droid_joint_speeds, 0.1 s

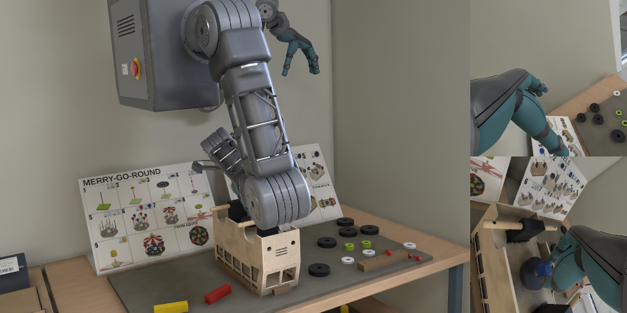R joints 4 24 -80 126 -27 -83 35, 216 30 199, 17 -21 -96, 76 66 -1, 9, tips 15 30 124, 15 62 126, 7 45 63, -10 43 56. L joints 49 34 -27 125 40 -115 44, 495 190 552, 0 0 -100, -100 0 0, 96, tips 15 12 123, 21 -106 124, 4 -106 125, -13 -107 122. Torso joints 581. Base. Camera -365 -1076 589, 43 88 -19, 89 -45 -6

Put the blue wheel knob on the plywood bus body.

[-0.02, 0.02, 0.00, -0.08, -0.02, 0.08, 0.04, 1.00, 0.000, 0.000, 0.000, 0.000, 0.000, 0.000, 0.000, 0.000, 0.000, 0.000, 0.000, 0.000, 0.00, 0.00, 0.00, 0.00, 0.00, 0.00, 0.00, 0.00, 0.000, 0.000, 0.000, 0.000, 0.000, 0.000, 0.000, 0.000, 0.000, 0.000, 0.000, 0.000, 0.000, 0.000, 0.000, 0.00]
